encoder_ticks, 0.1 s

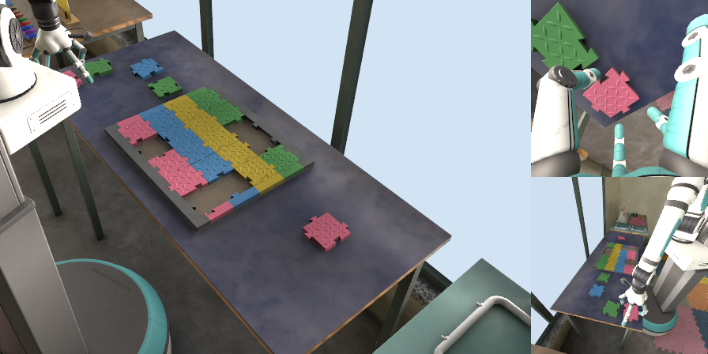R joints -37 39 117 -3 23 -118, 454 274 51, 0 -1 -100, -93 37 0, 97, tips 0 -57 146, 113 -37 129, 33 46 146, -33 45 146, -109 -35 133. Torso joints 732. Base. Camera -422 -890 938, 63 33 -70, 49 -87 3
1626,2494,3379,2010,2304,700,97,0,-57,146,113,-37,129,33,46,146,-33,45,146,-109,-35,133,732,0,0,2048

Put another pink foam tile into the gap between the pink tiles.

1613,2515,3351,2021,2307,657,97,0,-57,146,113,-37,129,33,46,146,-33,46,146,-112,-36,129,732,0,0,2048
